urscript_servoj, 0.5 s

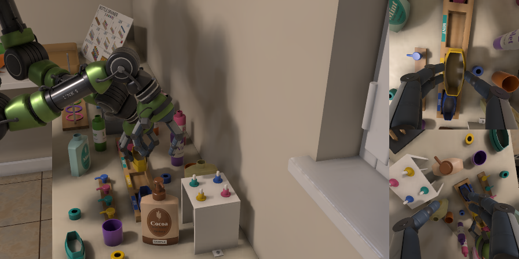R joints 11 -5 122 -7 -78 -167, 471 -305 241, 2 4 -100, -91 41 0, 53, tips 0 -36 145, 12 34 147, -12 35 146. L joints -49 13 78 -38 -73 -130, 454 -82 107, -1 21 -98, 100 0 -1, 32, tips 0 25 145, 12 -24 147, -12 -24 146. Torso joints 837. Base. Camera 281 -1305 812, 25 86 -45, 96 -27 0
servoj([0.1914, -0.0887, 2.1339, -0.1205, -1.3529, -2.9078]) # right
rq_move(147) # right
set_thumb([0.000, -0.036, 0.145]) # right
set_index([0.012, 0.034, 0.147]) # right
set_middle([-0.012, 0.035, 0.146]) # right
servoj([-0.8564, 0.2226, 1.3546, -0.6639, -1.2757, -2.2654]) # left
rq_move(190) # left
set_thumb([0.000, 0.025, 0.145]) # left
set_index([0.012, -0.024, 0.147]) # left
set_middle([-0.012, -0.024, 0.146]) # left
set_torso([0.837])
set_base([0.000, 0.000, 0.0000])

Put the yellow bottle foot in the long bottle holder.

rq_move(145) # right
set_index([0.012, 0.035, 0.147]) # right
servoj([-0.8790, 0.2582, 1.2048, -0.6869, -1.1914, -2.1762]) # left
rq_move(220) # left
set_thumb([0.000, 0.015, 0.142]) # left
set_index([0.012, -0.014, 0.144]) # left
set_middle([-0.012, -0.018, 0.145]) # left
